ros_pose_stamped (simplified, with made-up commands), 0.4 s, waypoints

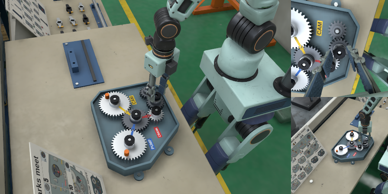R 299 -32 101, 0 0 -100, -91 -41 1, 40. Base. Camera 605 551 828, -27 -60 -75, -94 34 7
pose: {position: {x: 0.2986, y: -0.0319, z: 0.1012}, orientation: {x: 0.841, y: -0.541, z: -0.001, w: 0.003}}
gripper: {position: 0.0402}
base: {forward: 0.0000, left: 0.0000, turn_left: 0.000}

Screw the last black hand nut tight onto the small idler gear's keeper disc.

pose: {position: {x: 0.2991, y: -0.0315, z: 0.1012}, orientation: {x: 0.841, y: -0.540, z: 0.001, w: 0.000}}
gripper: {position: 0.0182}
base: {forward: 0.0002, left: -0.0002, turn_left: 0.000}
